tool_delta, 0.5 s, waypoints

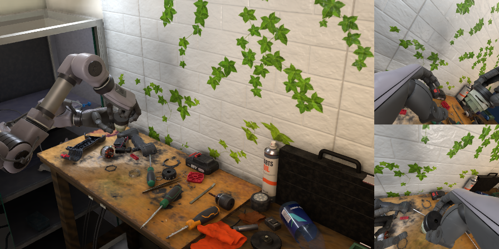R -227 522 1180, -20 93 29, 97 16 17, 44, tips 15 16 124, 23 75 126, 5 75 125, -12 43 55, -28 40 50. L -261 595 1265, 73 27 -63, -68 12 -72, 52, tips 15 -13 125, 24 -80 125, 5 -81 125, -11 -40 66, -27 -37 59. Base. Camera 1462, -1 43 90, 100 3 0

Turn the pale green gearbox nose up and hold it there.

R504450529524541481485t504545484i499478495m500477492r500500500l500500500 L414550402538497505500t500499499i500500500m500500500r500500501l500500500
